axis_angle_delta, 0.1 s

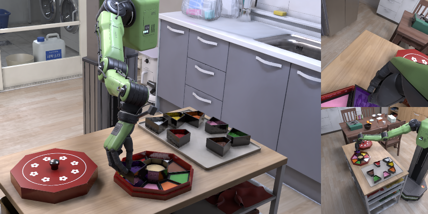R 598 -580 71, 23 17 -96, -16 -97 -21, 0, tips 15 41 125, 24 55 125, 7 55 126, -10 43 56. Base. Camera 1456 -1425 788, -60 69 -39, 74 67 5

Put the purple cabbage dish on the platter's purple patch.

position: 0.0 0.0 -1.5; rotation: 0.10 -0.99 -0.11 0.1; thumb: 0.1 1.0 -0.3; index: -0.1 -0.5 -0.2; middle: -0.1 -0.5 -0.2; ring: 0.0 0.0 0.0
